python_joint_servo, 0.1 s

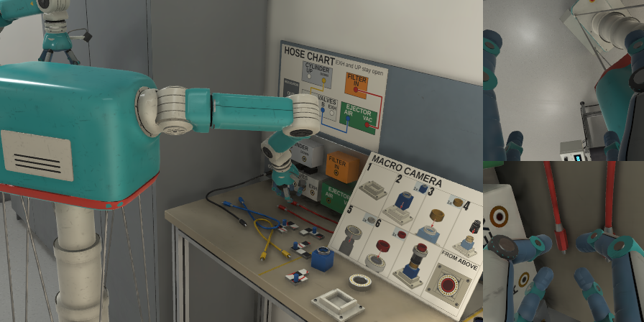R joints 55 77 -87 98 50 -45 -41, 488 -478 53, 43 -17 -89, -8 97 -22, 34, tips 0 -23 123, 24 0 123, 0 24 123, -23 0 123. L joints 99 62 -46 133 -50 102 11, 239 178 428, 0 0 -100, 0 -100 0, 126, tips 0 73 123, 73 0 123, 0 -73 123, -73 0 123. Torso joints 555. Camera -1181 -843 835, 88 28 -37, 32 -95 3
right.servo_j([0.968, 1.347, -1.516, 1.717, 0.874, -0.779, -0.714])
right.gripper.move(0.034)
right.move_thumb(0.000, -0.023, 0.123)
right.move_index(0.024, 0.000, 0.123)
right.move_middle(0.000, 0.024, 0.123)
right.move_ring(-0.023, 0.000, 0.123)
left.servo_j([1.733, 1.089, -0.795, 2.321, -0.872, 1.784, 0.196])
left.gripper.move(0.126)
left.move_thumb(0.000, 0.073, 0.123)
left.move_index(0.073, 0.000, 0.123)
left.move_middle(0.000, -0.073, 0.123)
left.move_ring(-0.073, 0.000, 0.123)
torso.move(0.555)

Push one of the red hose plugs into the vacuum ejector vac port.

right.servo_j([0.940, 1.373, -1.541, 1.695, 0.826, -0.668, -0.835])
